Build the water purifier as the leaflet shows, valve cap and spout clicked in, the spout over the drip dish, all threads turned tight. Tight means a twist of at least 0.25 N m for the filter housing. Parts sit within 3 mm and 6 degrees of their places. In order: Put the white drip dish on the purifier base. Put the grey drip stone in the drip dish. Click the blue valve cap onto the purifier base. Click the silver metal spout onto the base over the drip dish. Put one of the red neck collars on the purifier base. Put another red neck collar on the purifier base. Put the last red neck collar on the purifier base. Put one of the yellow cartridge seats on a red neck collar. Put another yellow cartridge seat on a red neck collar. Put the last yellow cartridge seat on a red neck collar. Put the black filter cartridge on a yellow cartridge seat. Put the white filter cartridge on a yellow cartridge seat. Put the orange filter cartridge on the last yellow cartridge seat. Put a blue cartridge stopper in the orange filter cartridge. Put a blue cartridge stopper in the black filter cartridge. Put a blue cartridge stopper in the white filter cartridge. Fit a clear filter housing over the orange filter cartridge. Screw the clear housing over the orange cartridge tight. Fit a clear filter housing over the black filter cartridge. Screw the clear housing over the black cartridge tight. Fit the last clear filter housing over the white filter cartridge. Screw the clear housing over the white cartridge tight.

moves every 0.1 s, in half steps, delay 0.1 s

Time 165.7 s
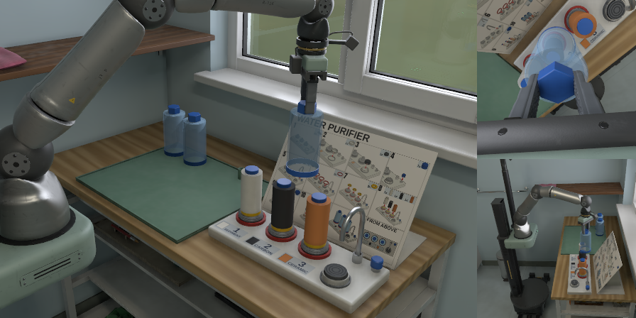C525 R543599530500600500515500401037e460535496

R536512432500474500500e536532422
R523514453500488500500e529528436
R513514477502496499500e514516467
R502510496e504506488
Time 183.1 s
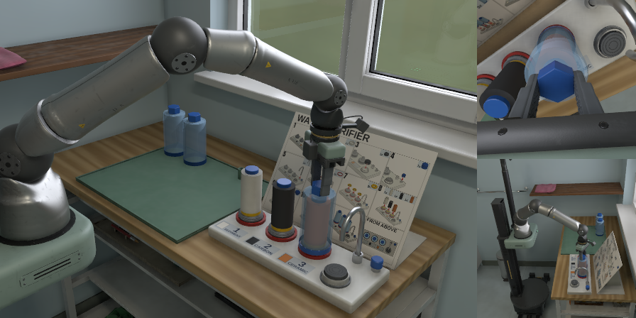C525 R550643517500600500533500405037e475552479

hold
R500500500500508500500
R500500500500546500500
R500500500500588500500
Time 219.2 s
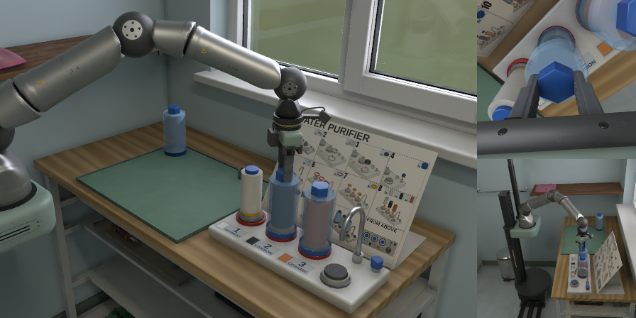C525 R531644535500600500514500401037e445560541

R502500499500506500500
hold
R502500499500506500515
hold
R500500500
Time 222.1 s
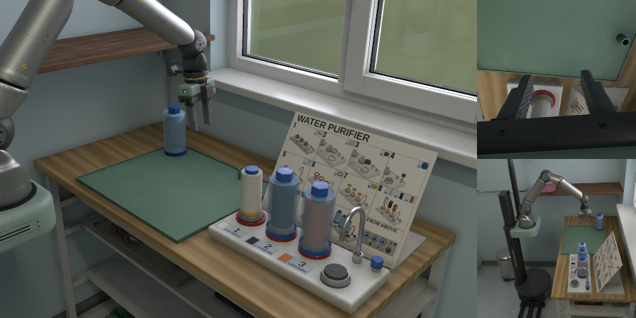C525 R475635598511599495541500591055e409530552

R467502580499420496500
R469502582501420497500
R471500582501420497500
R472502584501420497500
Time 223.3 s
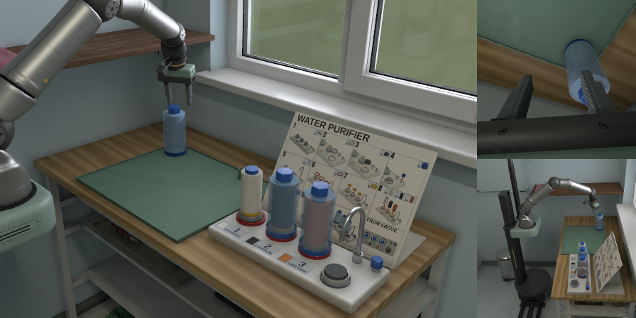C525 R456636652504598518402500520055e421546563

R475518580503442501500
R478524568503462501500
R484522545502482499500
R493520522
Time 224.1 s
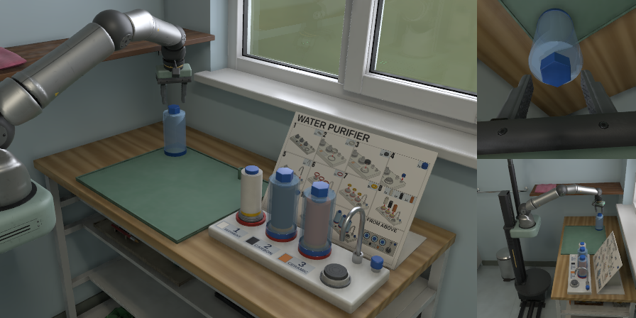C525 R449643672495598520404500473055e424565577

R499508503
R499518506
R498528508500498500500
R500534507
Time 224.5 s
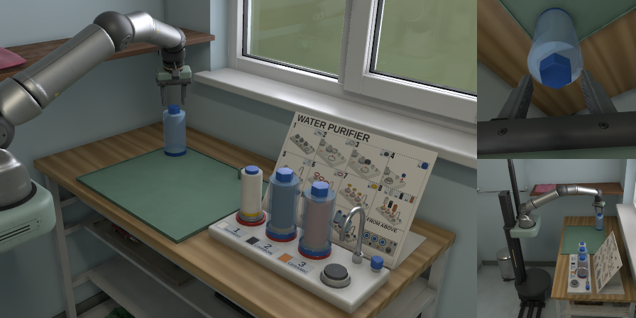C525 R449645673495598520404501473055e424566578

R499528506
R499518503
hold
hold
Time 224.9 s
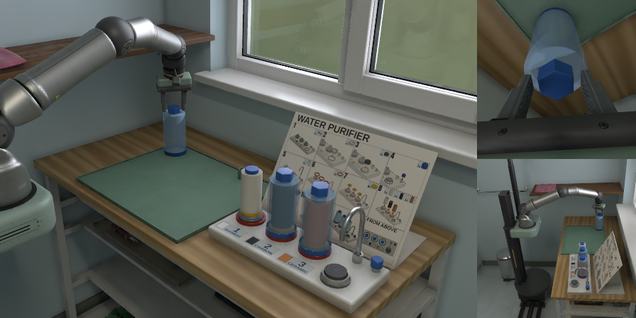C525 R449651674495598520404500472055e424569579

R500500500500500500460
R500500500500500500460
R500502500500500500460
R500500500500500500490
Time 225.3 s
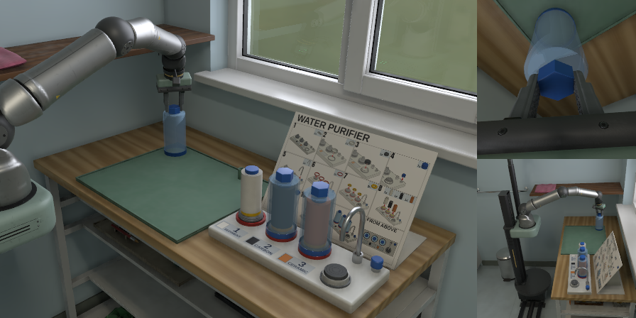C525 R449651674495598520404501472037e424569579

R500500500500500500490
R500500500500500500490
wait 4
R499486498
R504468492
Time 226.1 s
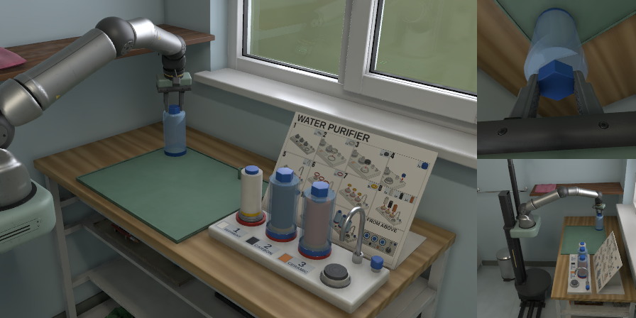C525 R449651674495598520404500472037e424569579

R516452467500496500500
R532446440500492500500
R541446421501488502500
R544452412501484502500
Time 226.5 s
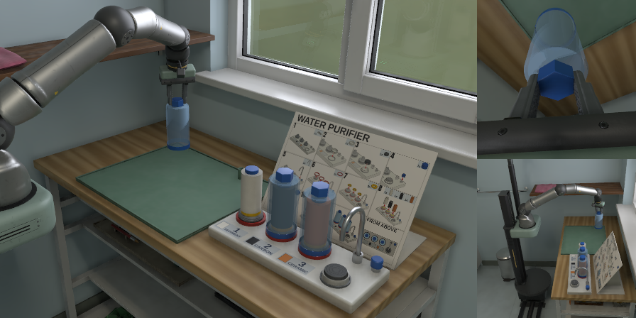C525 R455639662493598520406500467037e427559569

R546458408500480500500e529460422
R546462408499480498500
R546464408500482500500
R545464409500482500500
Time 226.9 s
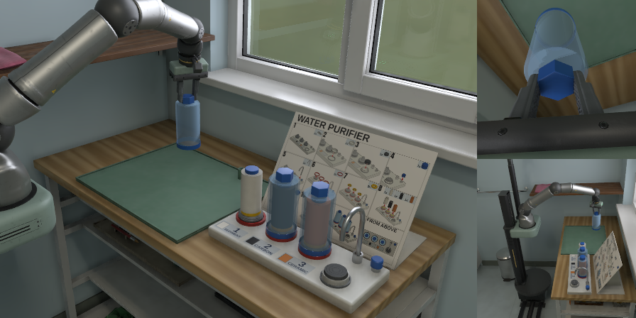C525 R465630642491598519412501453037e433550552

R546462408500480500500
R547464410498480501500
R546464408498482501500
R548464407500482500500
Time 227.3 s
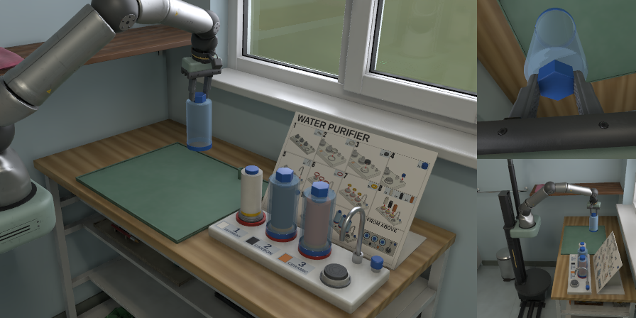C525 R474623624488598517419500442037e435546541

R548462407500482500500
R547464410500482500500
R547464410500480500500e506496445
R546464408500480500500e507498447
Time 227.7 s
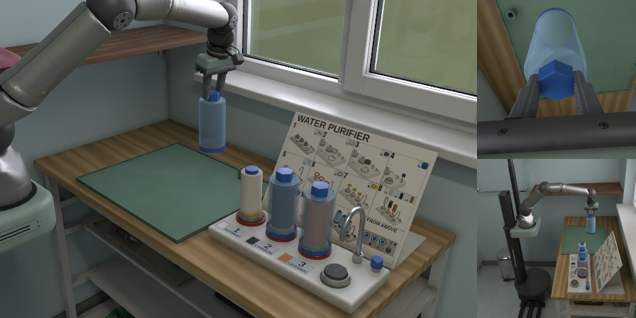C525 R487614601486598515429501429037e436543525

R548466407500482500500e505500453
R546464408499482498500e504502459
R546464408499482498500
R546464408500482500500
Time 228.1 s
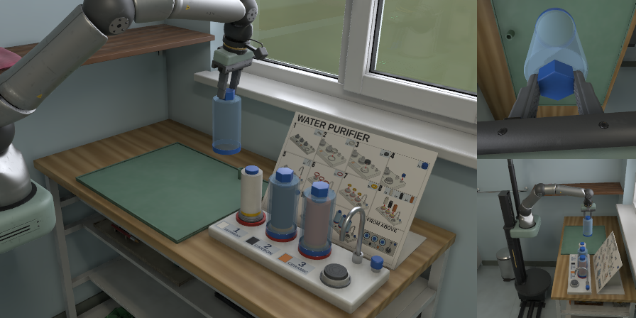C525 R496607583484598513439501421037e437543517

R548468407500482500500
R548472407500482500500
R544482415500486500500
R537492429500492500500
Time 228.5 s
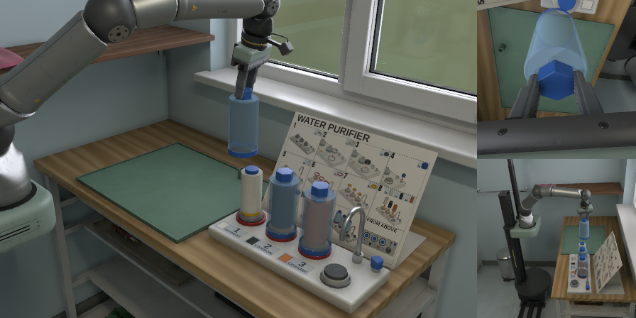C525 R508600560482598511451501413037e440546509

R525504454500496500500
R511514478
R504510492
hold
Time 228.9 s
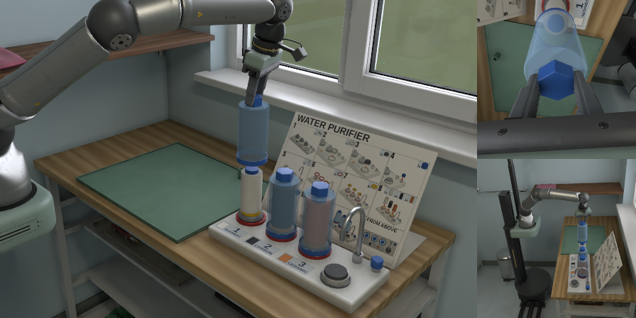C525 R511602553482598511453501412037e441548507

hold
hold
R498512501
R500526500
R500540500
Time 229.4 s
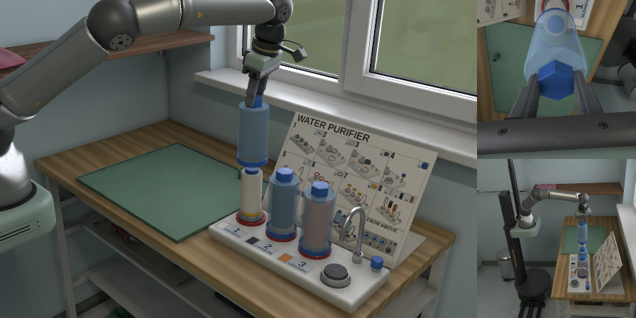C525 R511603553482598511453501412037e441548506

R500552500
R500570500
R502584499
R500590500e517526486
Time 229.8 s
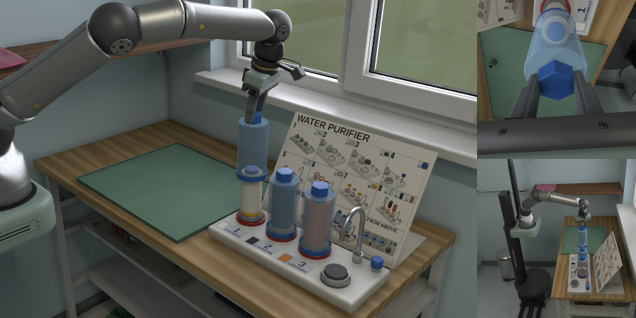C525 R511618553482598511453501412037e443552504

R500588500e520530487
R500576500e516528492
R500562500e512522497
R500540500e509514499
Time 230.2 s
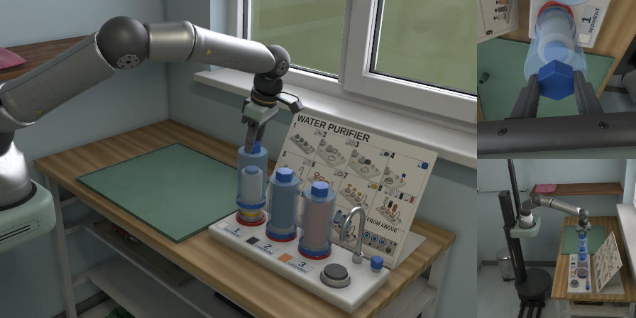C525 R512635553482598511453501412037e446556502

R500524500e506510498
R500510500
R500502500
hold
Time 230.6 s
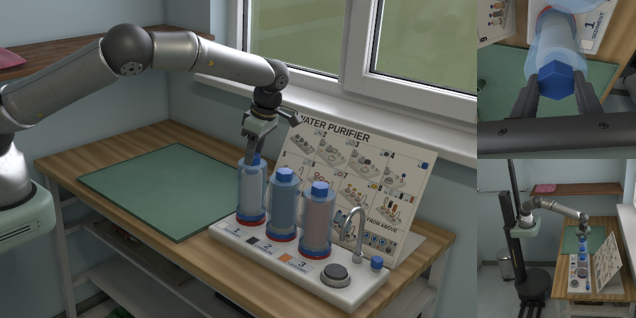C525 R512641553482598511453501412037e448559502

hold
R498500501500500500515
hold
R500500500
hold
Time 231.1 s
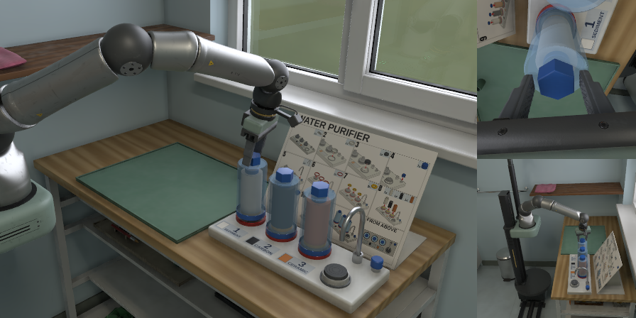C525 R512641554482598511453501412052e448559502

R502500499499500498500
R500498500497500495500
R500496500493500490500
R502496499490500485500
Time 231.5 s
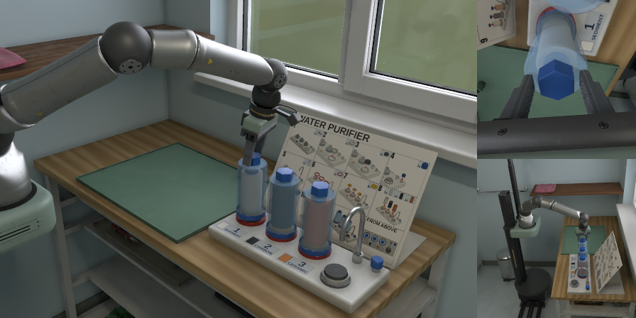C525 R512641553486599508453501412052e447557502

R503496501490500482500
R503496501492500484500
R500498500491500487500
R501498502494500492500
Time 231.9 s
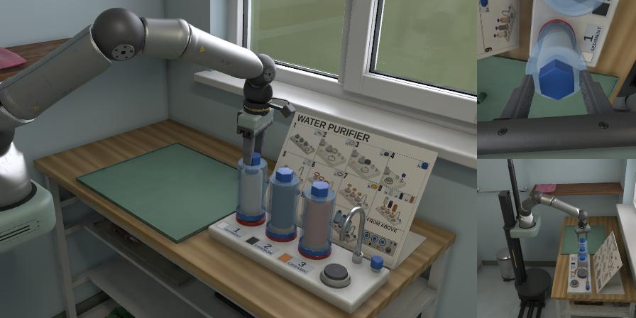C525 R512640553497600502453500412052e444552504

R500498500497478495500
R501500497499442498500
R500500500500418500500
R501500502500412500500
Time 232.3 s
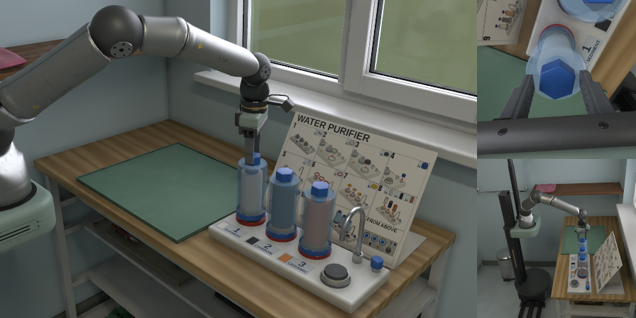C525 R512640553500600500480500402052e443551504

R500500500500412500500
R500500500500410500500e509520474
R500500500500430500500
R500500500500468500500
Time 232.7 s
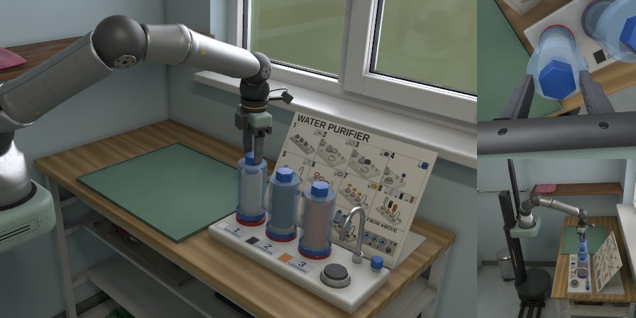C525 R512640553500600500549500413052e445556498

hold
hold
hold
R500508500
R499514498500500500460
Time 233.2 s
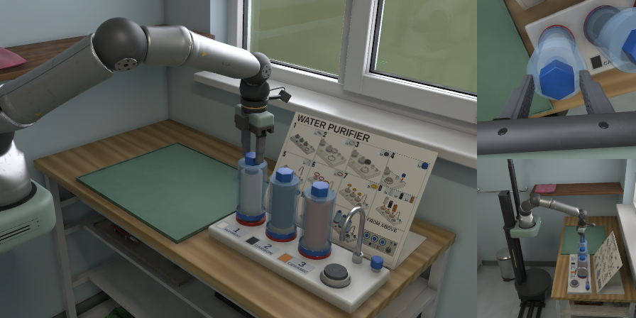C525 R512640553500600500552500415052e445556498

R499510498500500500460
R500502500500500500460
R501500502500500500490
R500500500500500500490
R500500500500500500490
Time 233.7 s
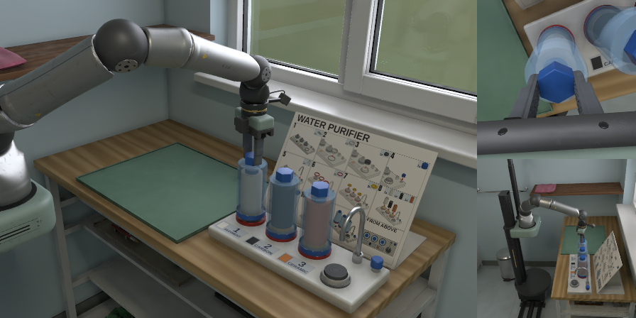C525 R512642553500600500552499415037e446556498

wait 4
R501500502500546500500
R501500502502592499500
R501500502502608499500
R501500502502608499500
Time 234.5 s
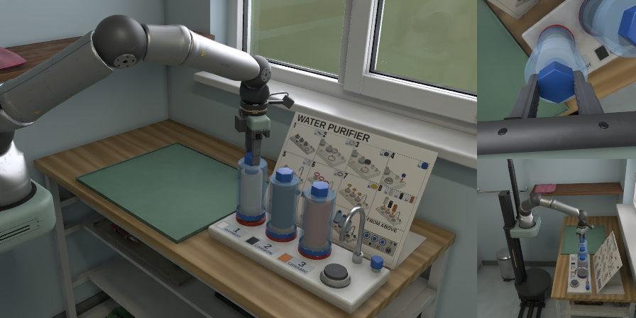C525 R512642553500600500509499400037e444553502

R501500502502608499500e492484520
R501500502502610499500
R501500502502608499500
R501500502502608499500
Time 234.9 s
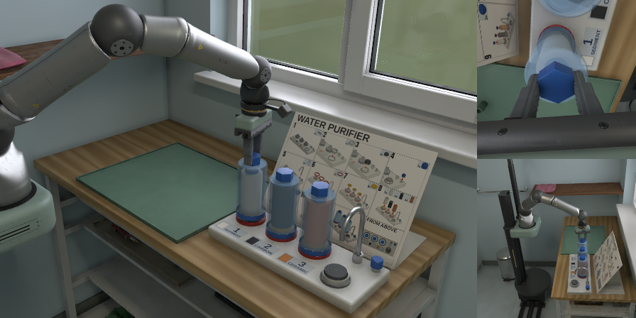C525 R512642553500600500440500420037e443550506

R501500502502608499500
R501500502502608499500
R501500502502610499500
R501500502500610500500e491490526
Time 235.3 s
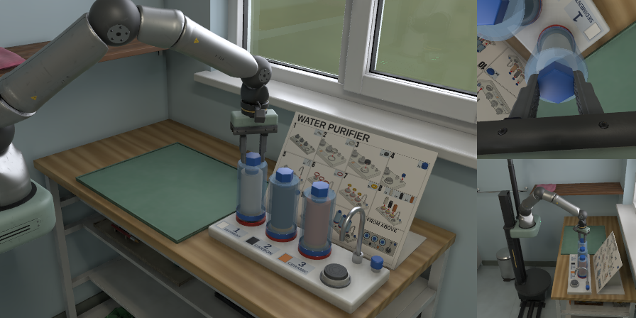C525 R512642553500600500400500490037e440546513

R501500502500608500500
R501500502500608500500
R501500502500608500500
R501500502500608500500
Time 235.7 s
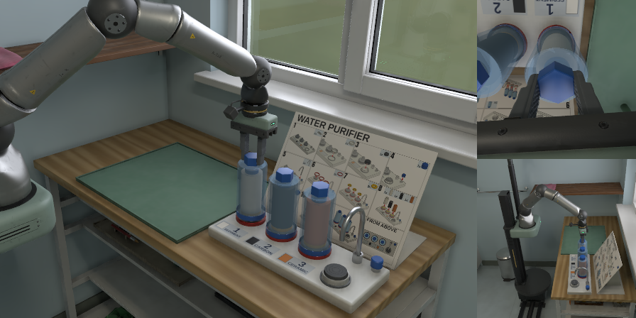C525 R512642553500600500434500575037e438544521

R501500502500608500500
R501500502500608500500e492496524
R501500502500608500500
R501500502500608500500
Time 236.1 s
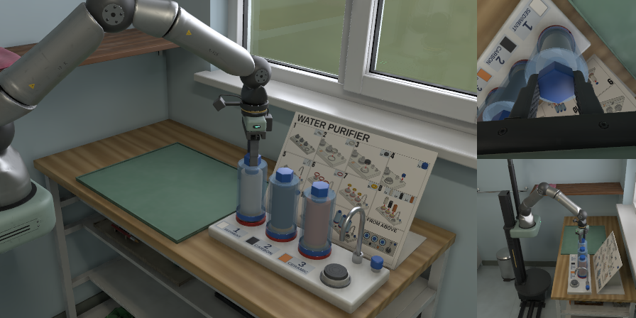C525 R512642553500600500511500599037e436543527

R501500502500610500500
R501500502500608500500
R501500502500608500500
R501500502500608500500
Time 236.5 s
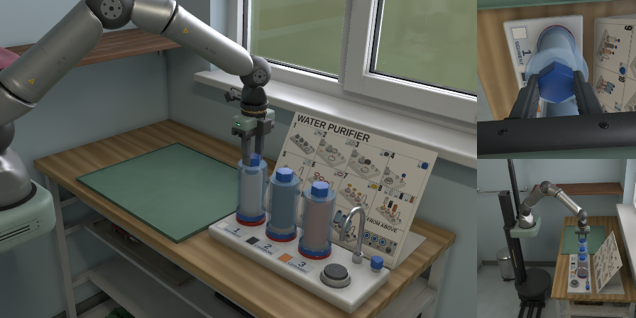C525 R512642553500600500581500558037e434542534

R501500502500608500500
R501500502500608500500e494502523
R501500502500610500500
R501500502502608499500
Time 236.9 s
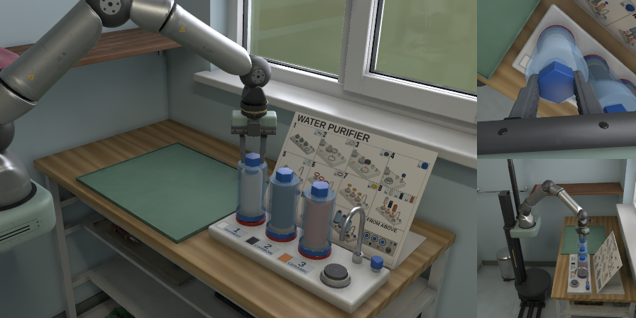C525 R512642553500600500598500478037e432543540

R501500502502608499500
R501500502502602499500
R501500502502562499500
R501500502502520499500
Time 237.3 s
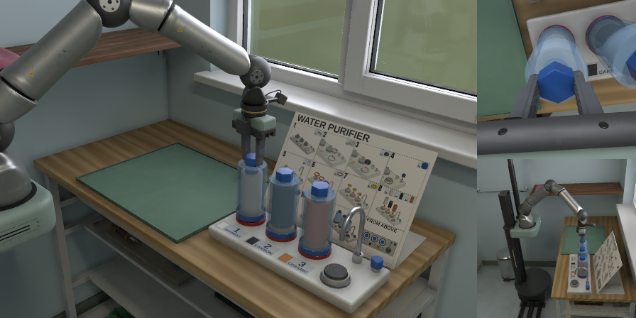C525 R512642553500600500555500417037e431544546

hold
hold
R501500502502498499515
hold
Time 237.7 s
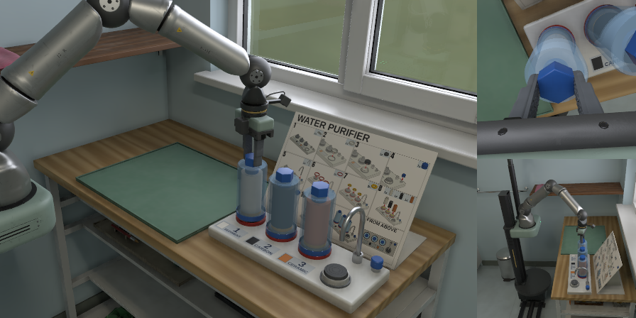C525 R512642553500600500552500414037e431545546

hold
R499500498
R500500500500474500500
R500500500500430500500
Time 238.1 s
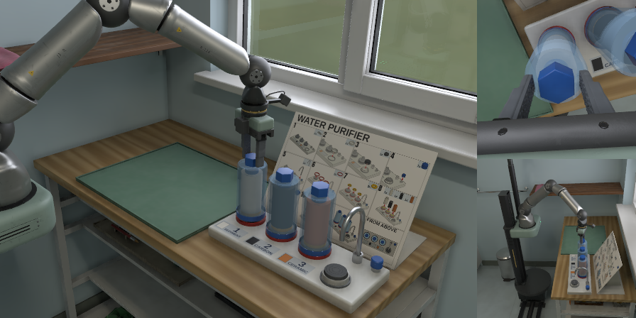C525 R512642553500600500555500416052e431544546

R499500498500402500500
R499500498500394500500
R500500500500392500500
R500500500499390498500e508496466
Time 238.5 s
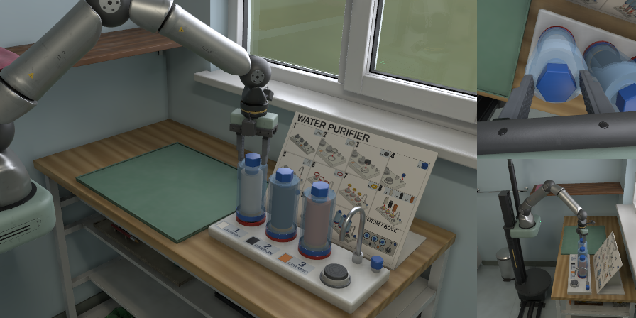C525 R512642553500600500597500475052e432543541

R500500500499390498500
R500500500500392500500
R500500500498392501500
R500500500498392501500
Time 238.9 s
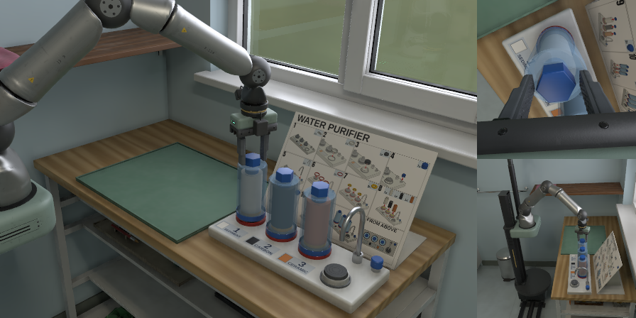C525 R512642553500600500583500555052e434542534

R500500500500392500500
R500502500500392500500
R500500500500392500500e511502463
R500500500500392500500
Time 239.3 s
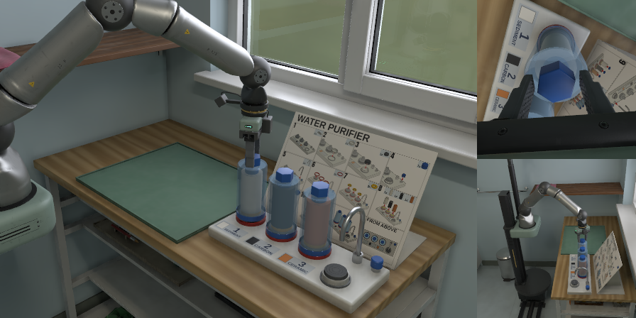C525 R512642554500600500504500600052e436543526

R499500498500392500500
R498500501500392500500
R500500500500392500500
R500500500500392500500
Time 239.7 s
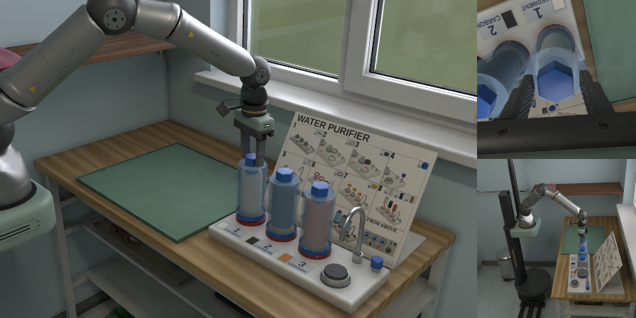C525 R512642553500600500436500577052e438544520

R500500500500392500500
R500500500500390500500
R500500500499390498500e511514466
R500500500499392498500
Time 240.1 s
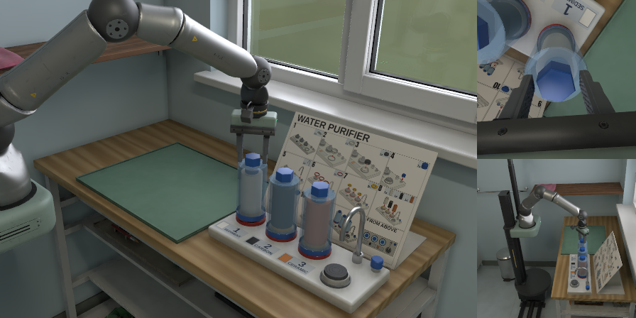C525 R512642553500600500400500504052e440546514

R500500500500392500500
R500500500500392500500
R500502500500392500500
R500500500500392500500
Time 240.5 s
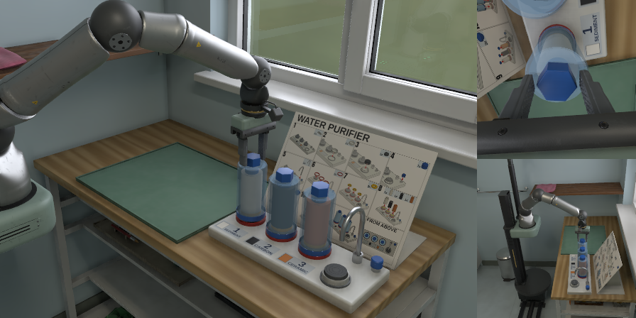C525 R512642553500600500438500422052e443550506

R500500500500392500500
R500500500500392500500e511522470
R500502500500390500500
R502502499500390500500
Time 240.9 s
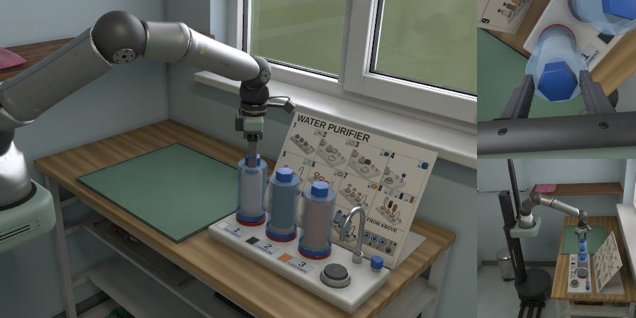C525 R512642553500600500517500401052e445554500

R500500500500418500500
R500500500500462500500
R500500500
hold
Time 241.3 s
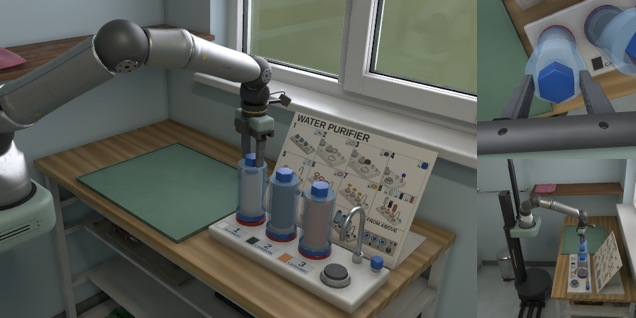C525 R512642553500600500552500415052e446557498

R500500500500500500460
R500500500500500500460
R498500501500500500463
hold
R500500500500526500500
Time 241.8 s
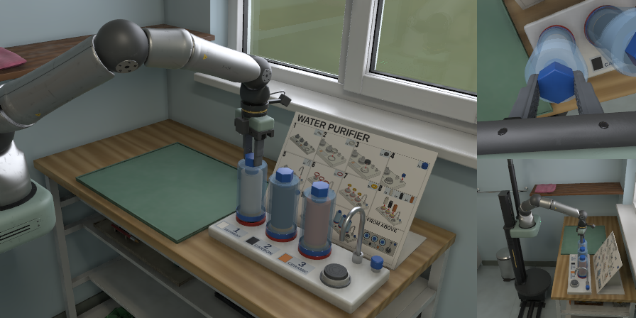C525 R512642553500600500552500415037e446556498

R500500500500570500500
R498500501500600500500e492484517
R498500501500608500500
R498500501500608500500
